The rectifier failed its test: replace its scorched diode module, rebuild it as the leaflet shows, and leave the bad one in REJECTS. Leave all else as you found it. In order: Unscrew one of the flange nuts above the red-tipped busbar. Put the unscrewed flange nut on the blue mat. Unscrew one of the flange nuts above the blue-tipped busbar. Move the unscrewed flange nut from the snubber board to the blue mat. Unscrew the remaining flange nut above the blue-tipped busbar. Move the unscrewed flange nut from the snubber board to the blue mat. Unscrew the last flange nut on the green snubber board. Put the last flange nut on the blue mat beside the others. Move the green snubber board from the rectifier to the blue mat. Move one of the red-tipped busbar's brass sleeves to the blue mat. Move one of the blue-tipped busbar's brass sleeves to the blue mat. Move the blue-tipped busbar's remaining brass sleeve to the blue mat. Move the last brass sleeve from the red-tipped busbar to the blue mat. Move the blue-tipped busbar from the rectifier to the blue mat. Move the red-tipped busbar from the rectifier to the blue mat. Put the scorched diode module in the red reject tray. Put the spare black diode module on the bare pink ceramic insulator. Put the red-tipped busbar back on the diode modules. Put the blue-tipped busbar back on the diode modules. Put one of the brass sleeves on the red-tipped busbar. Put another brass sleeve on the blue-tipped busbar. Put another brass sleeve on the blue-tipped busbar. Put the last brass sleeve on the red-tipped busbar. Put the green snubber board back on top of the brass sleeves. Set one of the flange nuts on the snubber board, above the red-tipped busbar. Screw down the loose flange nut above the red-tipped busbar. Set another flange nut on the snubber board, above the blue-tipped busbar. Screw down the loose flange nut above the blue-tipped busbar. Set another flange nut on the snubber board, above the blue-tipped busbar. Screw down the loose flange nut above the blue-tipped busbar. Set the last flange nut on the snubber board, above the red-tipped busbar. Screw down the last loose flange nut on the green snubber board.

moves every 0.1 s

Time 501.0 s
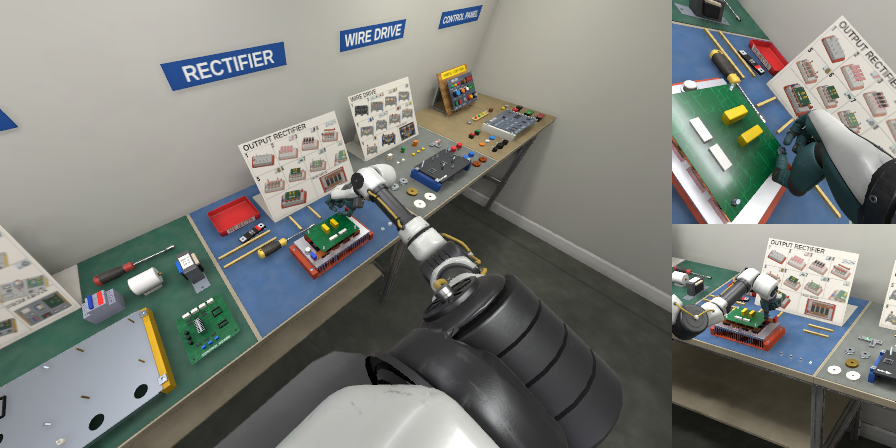C547 R504652403493600504414492551007t518531606i518563608m506543574r490540565l478541558e561609318 E461548

R500497497501542500500
R499499498501542500500l501499501
R499500499501543500500
R499501499501544500500
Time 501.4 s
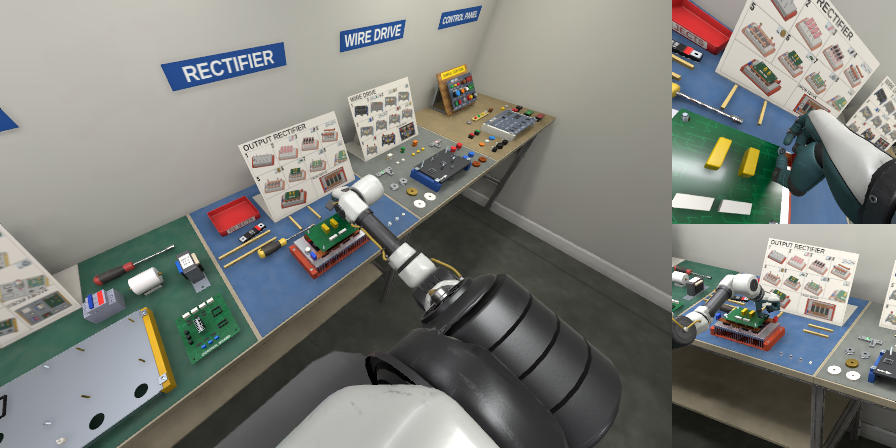C547 R504652403496600508460491591007t518531606i518563608m506543574r490540566l479540559e557618309 E461548

R499501498500531499500l500499501
R499500499500514499500
hold
hold
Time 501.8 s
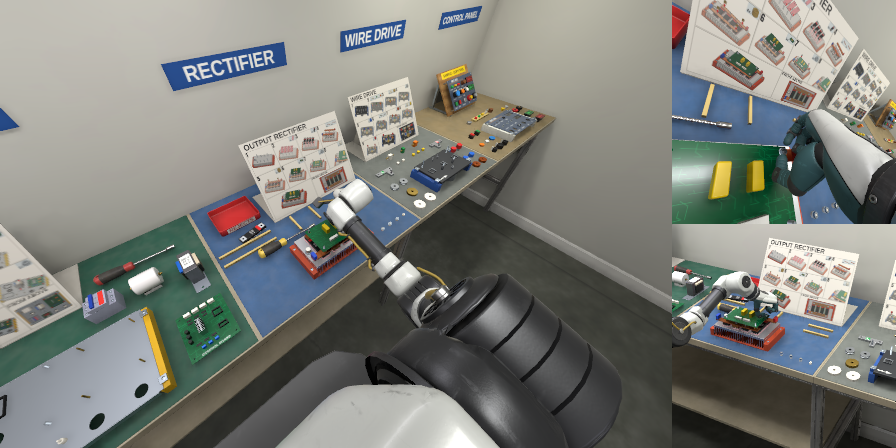C547 R505653403498600508479491597007t518531606i518563608m506543574r490540566l478539560e550622306 E461548

hold
hold
R499498498500486500500l501500500
R499498499500475500500
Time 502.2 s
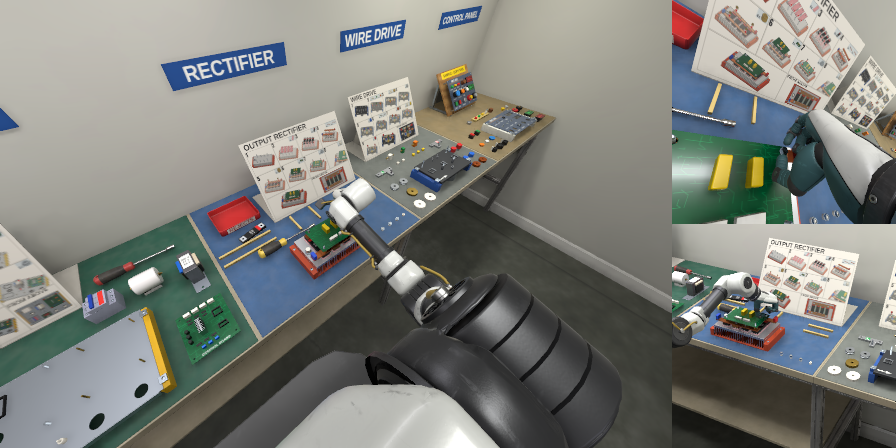C547 R505653403497600508467492594007t518531606i518563608m506543574r490540566l479539560e552621306 E461548

R501498500500480500500
hold
R499498498500498500500
R498498498
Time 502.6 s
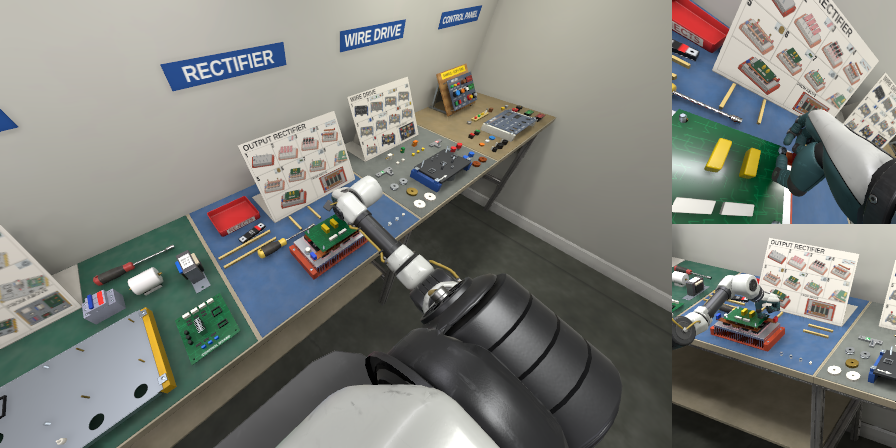C547 R504653402496600508455492589007t518531606i518563608m506543574r490540566l479539560e556619308 E461548

hold
hold
hold
Rt500505500i501495500
hold
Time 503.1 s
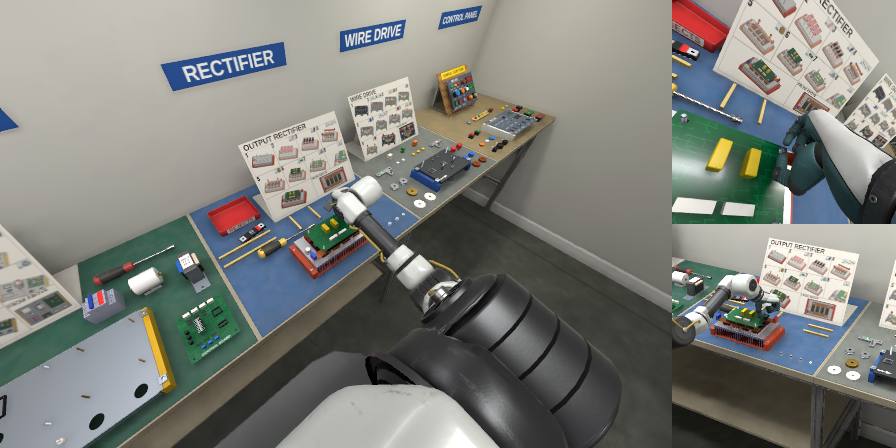C547 R504653403496600507455492589004t518533606i518560608m506543574r490540566l479539560e556619308 E461548

Ri500495500
Rt500497500i500495500
Rt500497500i500499500
Rt500500499i500498499m500500499
